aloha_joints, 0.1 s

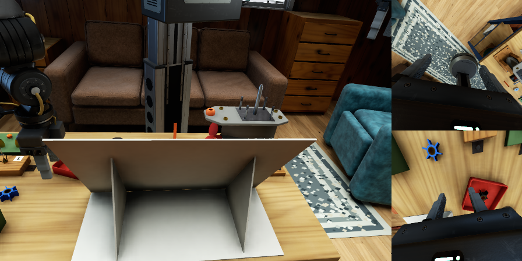R joints 82 82 -116 93 -56 -3 37, 340 -618 63, 0 0 -100, -89 45 0, 52. L joints 123 22 -129 78 -72 35 141, 608 280 368, 0 0 -100, 0 -100 0, 110. Torso joints 814. Base. Camera 899 -651 484, -64 55 -54, 60 79 8
[2.145, 0.388, -2.256, 1.361, -1.249, 0.605, 2.459, 1.00, 1.423, 1.434, -2.018, 1.621, -0.980, -0.044, 0.648, 0.47, 0.814, 0.000, 0.000, 0.000]

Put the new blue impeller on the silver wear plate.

[2.146, 0.390, -2.255, 1.365, -1.249, 0.604, 2.460, 1.00, 1.399, 1.422, -2.014, 1.429, -0.961, 0.060, 0.468, 0.47, 0.814, 0.000, 0.000, 0.000]
